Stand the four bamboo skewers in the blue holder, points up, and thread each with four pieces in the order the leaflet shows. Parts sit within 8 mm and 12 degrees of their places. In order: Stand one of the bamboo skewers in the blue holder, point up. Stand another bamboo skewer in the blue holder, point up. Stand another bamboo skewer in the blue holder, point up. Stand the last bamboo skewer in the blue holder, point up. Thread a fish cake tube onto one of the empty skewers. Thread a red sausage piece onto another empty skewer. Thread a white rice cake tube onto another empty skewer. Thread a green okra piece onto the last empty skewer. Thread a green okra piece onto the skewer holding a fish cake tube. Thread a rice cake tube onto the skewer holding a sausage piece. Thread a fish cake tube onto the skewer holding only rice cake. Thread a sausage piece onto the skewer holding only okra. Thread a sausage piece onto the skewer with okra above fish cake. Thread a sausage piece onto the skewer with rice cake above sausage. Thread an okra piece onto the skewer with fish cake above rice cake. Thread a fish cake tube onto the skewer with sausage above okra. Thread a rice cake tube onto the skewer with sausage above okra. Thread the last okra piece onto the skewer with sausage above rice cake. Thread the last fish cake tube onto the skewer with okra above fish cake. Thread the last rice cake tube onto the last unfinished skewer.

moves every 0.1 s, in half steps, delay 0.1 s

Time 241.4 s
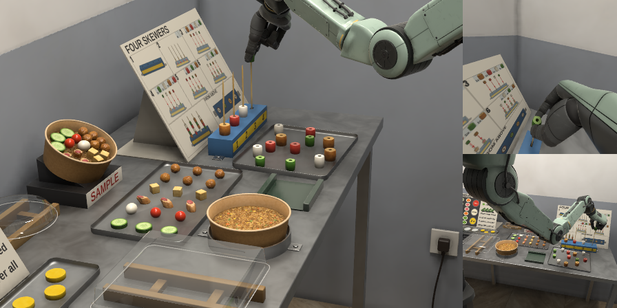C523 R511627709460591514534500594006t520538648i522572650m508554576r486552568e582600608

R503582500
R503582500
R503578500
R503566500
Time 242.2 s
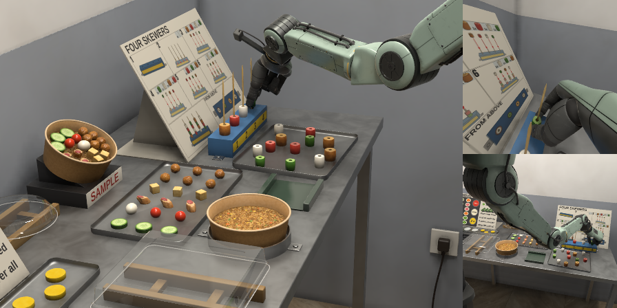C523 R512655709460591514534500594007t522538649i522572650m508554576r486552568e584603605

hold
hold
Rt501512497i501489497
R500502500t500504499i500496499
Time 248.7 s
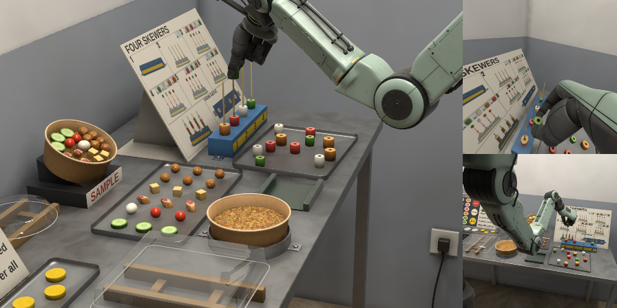C523 R500621661460591514534500594005t519539648i521572650m508554575r487552568e579614583

R496498502
hold
hold
hold
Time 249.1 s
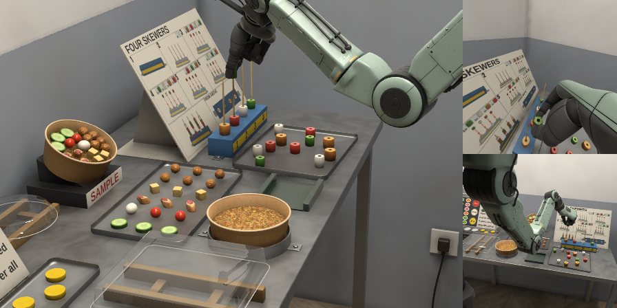C523 R499621662460591514534500594005t519539648i521572650m508554575r487552568e579614583

R485500506
R470502511
R471508510
R482514506
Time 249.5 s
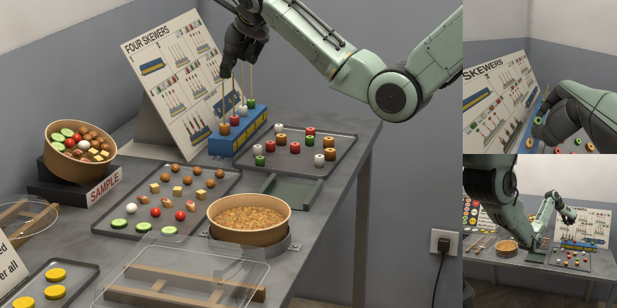C523 R495622663460591514534500594005t519539648i521572650m508554575r487552568e576611584

R493524502
R500538500t504514496
R503562500
R503580500
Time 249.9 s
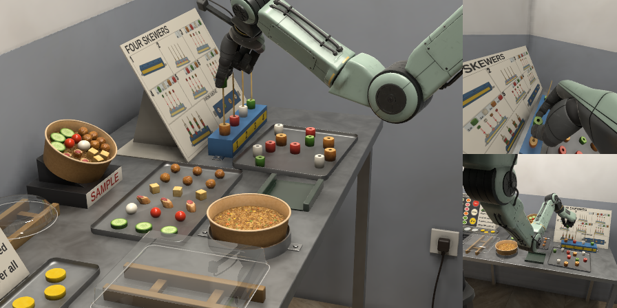C523 R494633664460591514534500594006t520539648i521572650m508554575r487552568e578613583

R503584500
R503574500
R504556498
R503534500
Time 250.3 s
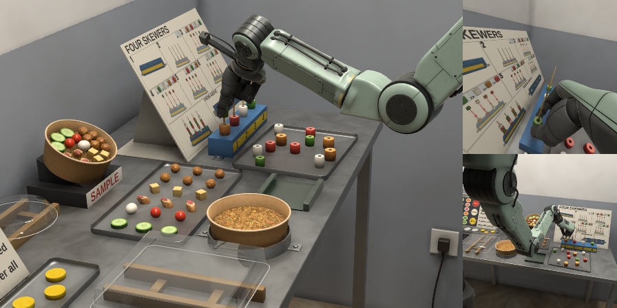C523 R494648664460591514534500594006t520539648i521572650m508554575r487552568e581616581

R500516500
R500504500500502500500
hold
hold
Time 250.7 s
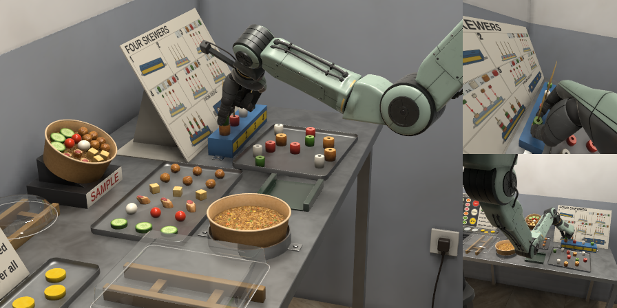C523 R494649664460591515535500594006t520539648i521572650m508554575r487552568e582617580

R501502498t502511497i502489497
Rt501504499i501496499
Rt500499500i500501500
hold
Rt500499500
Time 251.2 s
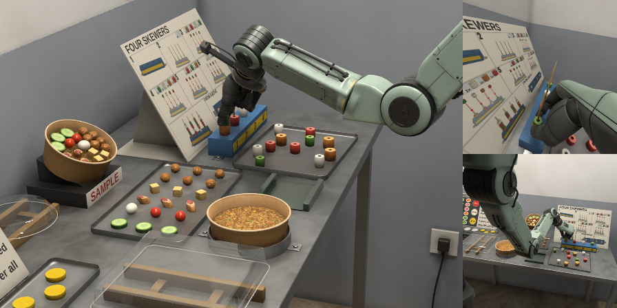C523 R494649663460591515535500594008t520537648i521574650m508554575r487552568e582617580

Ri499500500
Rt500497500i499503500
R503498500t500496500i499504500
R516486493500498500500
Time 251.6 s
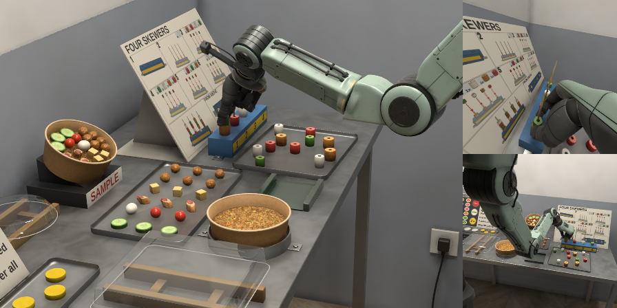C523 R495649663460591515535500594012t519534648i521577650m508554575r487552568e582617580

R533478486500494500500t500499500i500502500m500499506r500498505
R542492478500484500500i500501500m500499505r500499506
R547514471500474500500m500499509r500499506
R544530472500468500500m500500505r500499506
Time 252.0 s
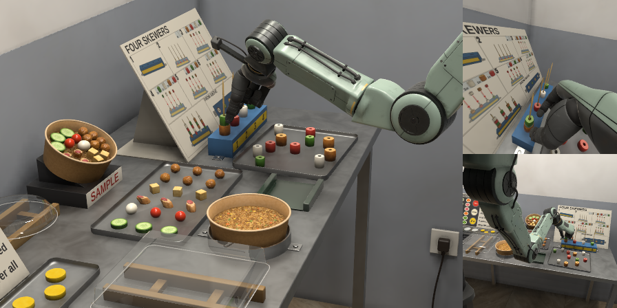C523 R503648658459591510523500597014t519533648i520579650m508552581r487551573e592624576

R539536472499468502500r500498505
R536534473499470502500m500500503r500498504
R530530476500472500500
R522522482500480500500m500500503r500500501
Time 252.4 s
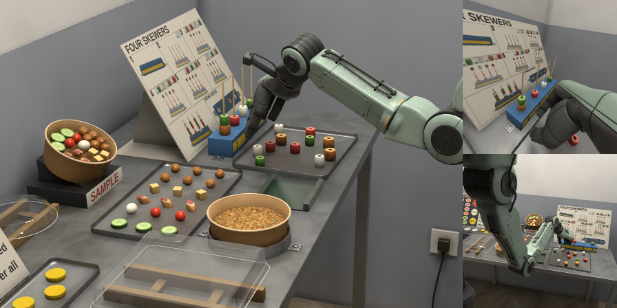C523 R510655653458591501502500600014t519533648i520579650m508552586r487548579e605630571

R515514489500488500500m500500503r500500501
R508508494498494499500
hold
R500500500500498500500
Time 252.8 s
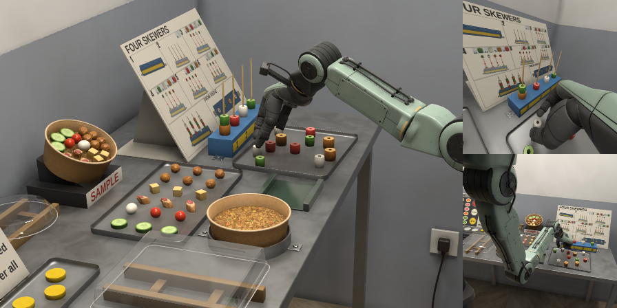C523 R513657650458591497494500600014t519533648i520579650m508552589r487548580e607631569

hold
hold
R500502503
R500512510
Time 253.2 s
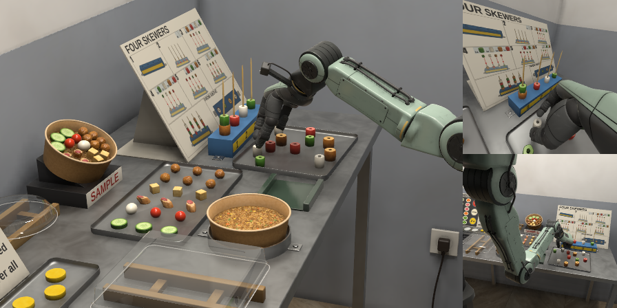C523 R513657650458591497493500600014t519533648i520579650m508552589r487548580e607631569

R500524518
R500530516
R499528507
R500516500
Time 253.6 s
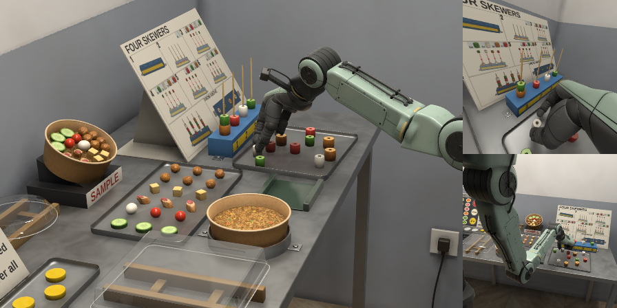C523 R513663653458591497493500600014t519533648i520579650m508552589r487548580e607631570

R501506498
hold
hold
Rt500501500i500497499
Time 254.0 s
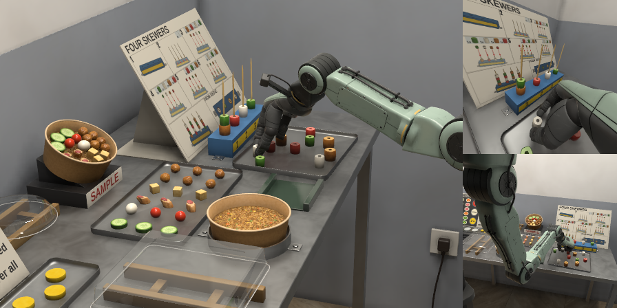C523 R513664653458591497493500600014t519533648i520579650m508552589r487548580e608631570

R500502500t500504500i501494500
hold
Rt500504500i500496500
Rt500504500i500494500
R500496500t500504499i500494498r500500499
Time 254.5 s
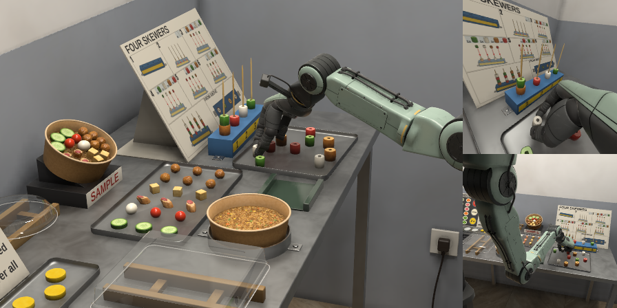C523 R513665653458591497493500600008t520536649i521574650m508552589r487548580e608631570

R500476500t501509497i502489496m500500497r500500497
R500452503500502500500t501515495i502485494m500500496r500500496
R498428512500506500500i502487496r500500496
R496414520500512500500i502487496m500500496r500500496
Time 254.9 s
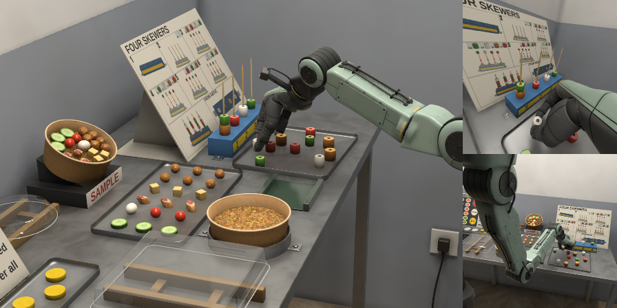C523 R513655654458591498495500600005t520537648i521571650m508552586r487548576e605630572

R494410532500520500500m500500496r500500497
R493412546500526500500m500500496r500501497
R491416555498530499500m500500496r500501497
R490418556498532499500
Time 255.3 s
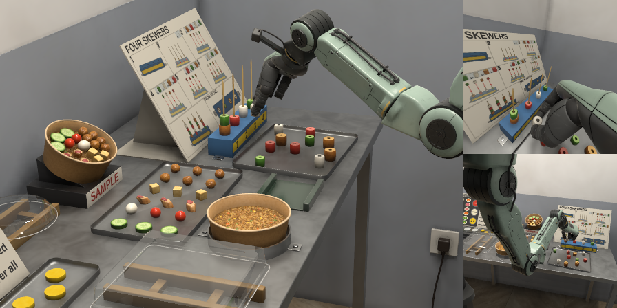C523 R512637662458590505511500599005t520538648i521572650m508552581r487549572e595623580

R484424557500530500500m500500496r500501497
R478436552501526498500
R476458535501518498500
R479478519m500502498r500502499
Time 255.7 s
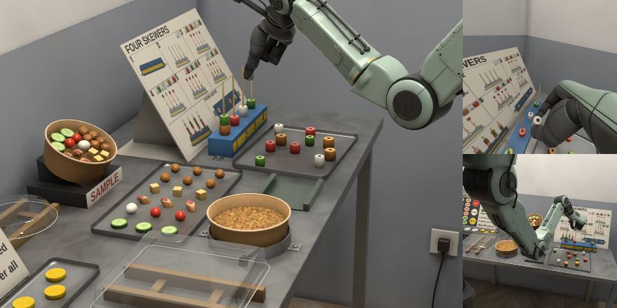C523 R508622675460590513532500595005t520538648i521572650m509552577r487550569e582613590

R487492510500502500500
R492496506500502500500
hold
R497500500
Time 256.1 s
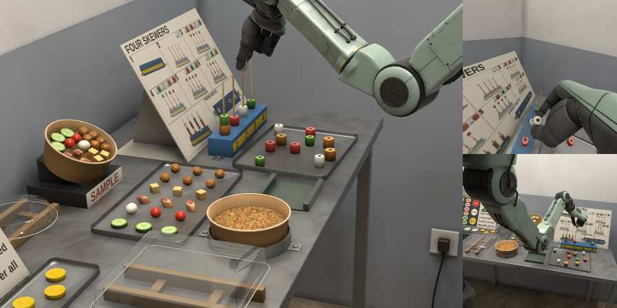C523 R505620677460591514534500594006t520538648i521572650m509554576r487552568e580611591

R499500502
hold
hold
hold
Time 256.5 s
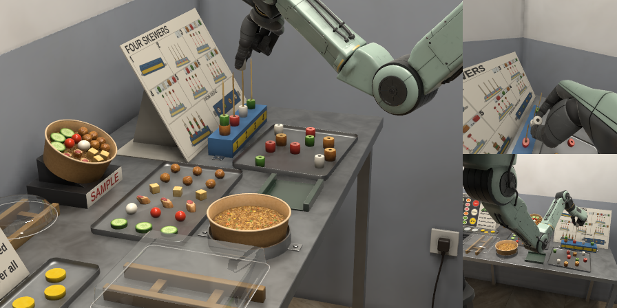C523 R505620677460591514534500594006t520538648i521572650m509554576r487552568e580611591

R485502506
R470504511
R474508510
R485514506
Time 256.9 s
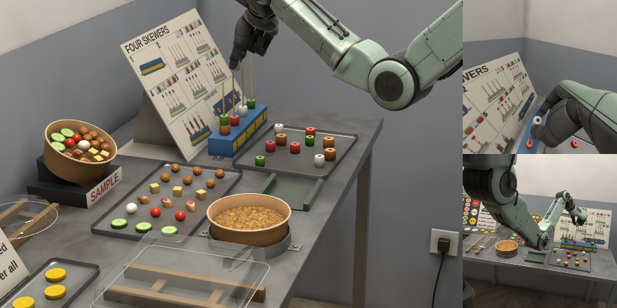C523 R501621679460591514534500594006t520538648i521572650m509554576r487552568e577608592

R496526502
R500540500
R503564500
R501582498
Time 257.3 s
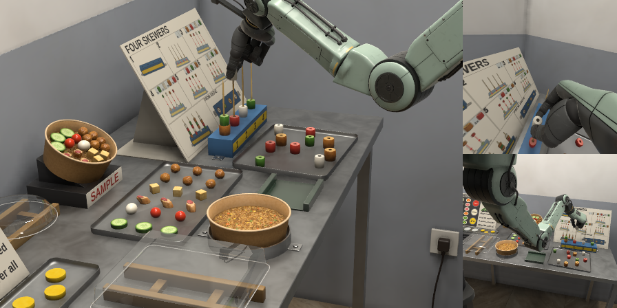C523 R500631679460591514534500594006t520538648i521572650m509554576r487552568e579610591

R501584498
R501576498
R503554500
R503532500
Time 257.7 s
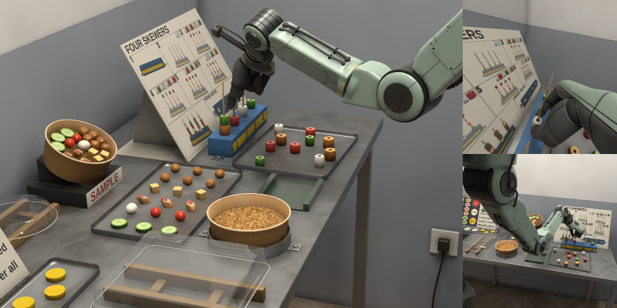C523 R500648679460591514534500594006t520538648i521572650m509554576r487552568e582614588

R500514500
hold
hold
hold
R501500498t500507498i501493498
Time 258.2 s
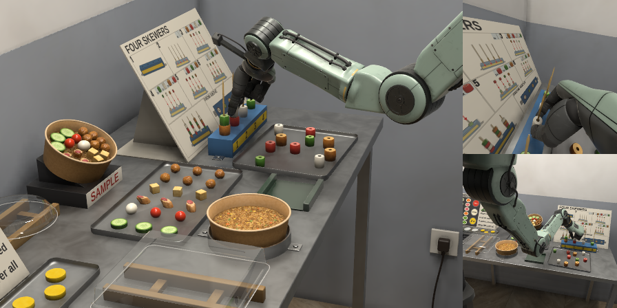C523 R500649679460591514534500594006t520538648i521572650m509554576r487552568e583614588

R500502500t499500500i500499500
R500502500t500499500i500501500
hold
Rt501500500i500501500
Rt501499500
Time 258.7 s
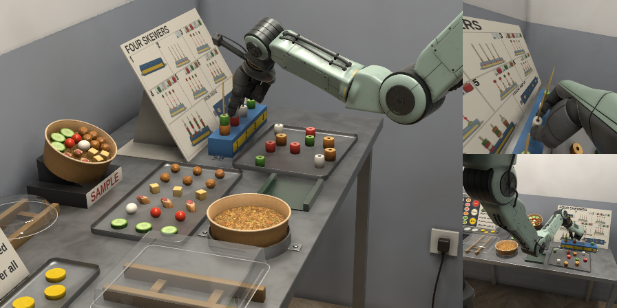C523 R500649679460591514534500594009t519536648i521574650m509554576r487552568e583614588

Rt500495500i499505500m500500501r500500501
R504498498t500492500i499509499m500500502r500498505
R519486493t500495500i499507499m500498508r500497508
R540476486500496500500i500504500m499498510r500497508
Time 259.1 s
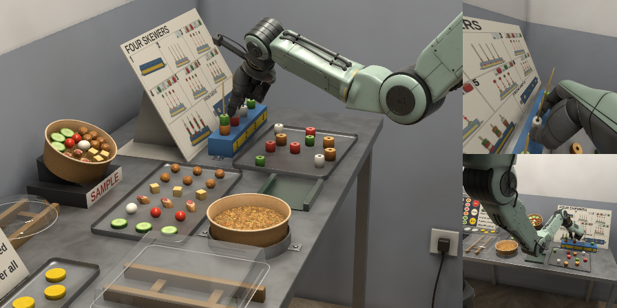C523 R501649678460591514534500594018t520530648i520580650m509554577r487550571e584615587

R563498477500484500500t500501500m499498509r500499506
R580528470500474500500m500499504
R584544468500468500500m500500503r500500502
R578546471500468500500
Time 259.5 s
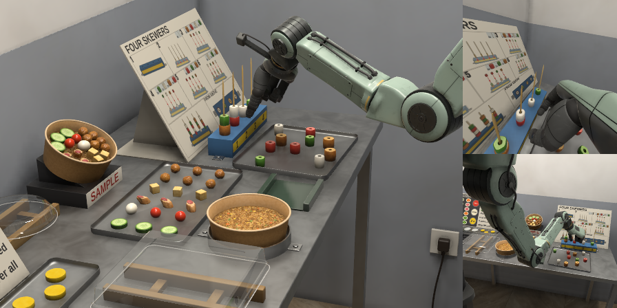C523 R516650673459591509521500598018t520530648i521583650m508551587r487549579e600626580

R556538479500476500500m500501502r500500501
R534524487500486500500
R519512493500492500500
R510506498
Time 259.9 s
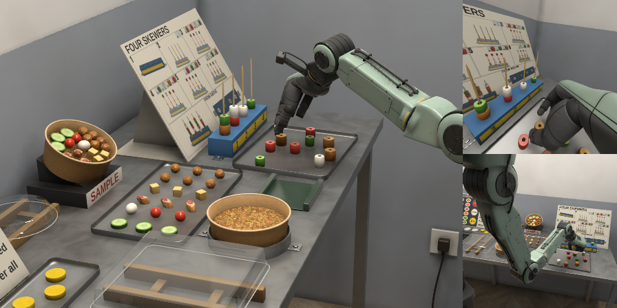C523 R527657668458591502505500600018t520530648i521583650m508552589r487549580e610630574

hold
hold
R498500499
hold
hold
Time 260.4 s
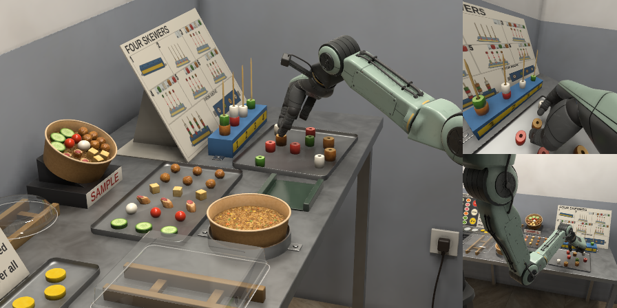C523 R528658668458591502504500600018t520530648i521583650m508552589r487549580e610630574

hold
R500514510
R500526518
R500530513
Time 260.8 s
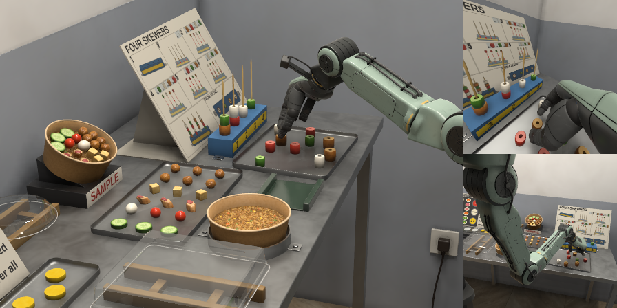C523 R528661670458591502504500600018t520530648i521583650m508552589r487549580e610630575

R501528506
R502516501500500500500
R501504498
hold
